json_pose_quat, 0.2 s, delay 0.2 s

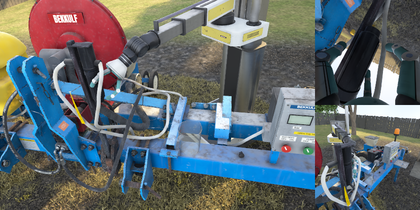R 1001 250 413, 86 1 -52, 0 100 1, 100, tips 0 -63 147, 48 28 147, -48 28 146. Camera 1195 1146 925, -38 -72 -58, -85 52 -9
{"arm": {"position": [1.001, 0.250, 0.413], "rotation": [0.491, 0.001, 0.871, 0.004], "gripper": 0.100, "thumb": [0.000, -0.063, 0.147], "index": [0.048, 0.028, 0.147], "middle": [-0.048, 0.028, 0.146]}}

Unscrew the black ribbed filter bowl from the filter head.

{"arm": {"position": [0.997, 0.244, 0.413], "rotation": [0.481, -0.172, 0.854, 0.101], "gripper": 0.098, "thumb": [0.000, -0.058, 0.147], "index": [0.049, 0.028, 0.147]}}
